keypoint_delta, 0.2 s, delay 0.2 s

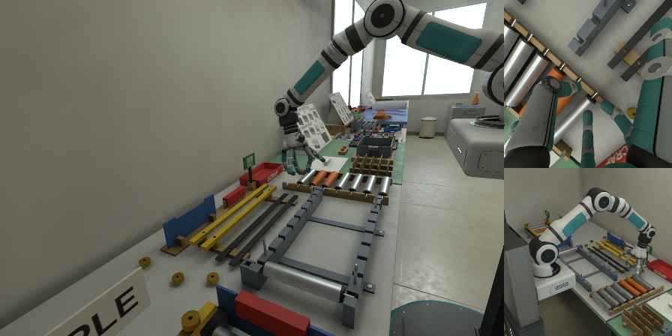R 168 331 925, 17 95 -27, -68 31 66, 44, tips 0 -30 147, 112 -37 129, 18 24 146, -18 24 146, -113 -37 129. Base. Camera 421, -2 31 95, 100 8 0

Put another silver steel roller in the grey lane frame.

R508518576527493513505500495i500500500m500499500r500500500l500500500 B500500500
